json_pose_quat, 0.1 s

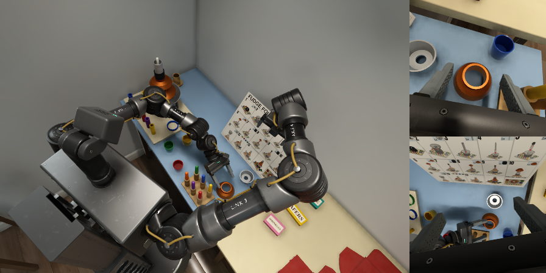R 605 -299 1089, 17 16 -97, -3 -98 -17, 110. L 426 -227 832, -19 -72 -67, -97 25 0, 76. Base. Camera -6 -375 1867, 46 30 -83, 60 -80 4
{"right": {"position": [0.605, -0.299, 1.089], "rotation": [0.085, -0.993, 0.021, -0.084], "gripper": 0.110}, "left": {"position": [0.426, -0.227, 0.832], "rotation": [0.321, 0.560, -0.722, 0.248], "gripper": 0.076}, "base": [0.000, 0.000, 0.000]}

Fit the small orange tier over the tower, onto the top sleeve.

{"left": {"position": [0.425, -0.229, 0.826], "rotation": [0.321, 0.561, -0.722, 0.248]}}
